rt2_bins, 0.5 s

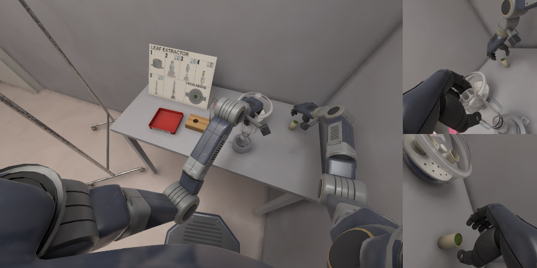R 683 -425 92, 25 -22 -94, 87 48 12, 51, tips 15 13 125, 21 80 126, 4 80 126, -12 80 122, -27 82 109. L 529 -139 228, 24 -17 -96, -78 55 -30, 35, tips 15 -20 124, 22 -72 125, 4 -69 125, -12 -64 122, -27 -67 110. Base. Camera 105 8 704, 56 8 -83, 14 -99 0

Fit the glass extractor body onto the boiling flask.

0 127 129 116 128 128 128 146 128 132 128 128 123 128 128 124 128 128 124 128 128 124 129 128 129 126 128 128 128 199 128 143 133 128 118 130 128 123 129 128 128 128 128 128 128 128 128 128
